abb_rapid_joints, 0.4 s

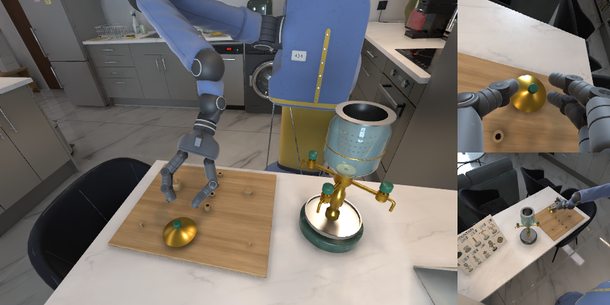R joints 117 35 -127 109 -48 -32 -133, 943 -195 910, 75 -2 -67, 23 -93 28, 42, tips 0 -33 176, 15 31 178, -15 31 178. Torso joints 546. Base. Camera 1258 102 1343, -72 -36 -59, -40 92 -7
MoveAbsJ [117.2,35.2,-126.6,109.1,-48.1,-31.7,-133.3], vmax, fine, tool0;
g_MoveTo 41.5;
Set_thumb [0.0,-33.0,176.4];
Set_index [15.2,30.8,178.0];
Set_middle [-15.2,31.2,178.1];
Set_torso [545.8];
Set_base [0.0,0.0,0.0];

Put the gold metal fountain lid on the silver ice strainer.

MoveAbsJ [114.5,36.3,-125.5,108.6,-47.8,-33.9,-134.6], vmax, fine, tool0;
g_MoveTo 42.3;
Set_thumb [0.0,-34.0,176.1];
Set_index [15.2,31.1,178.1];
Set_middle [-15.2,31.4,178.1];
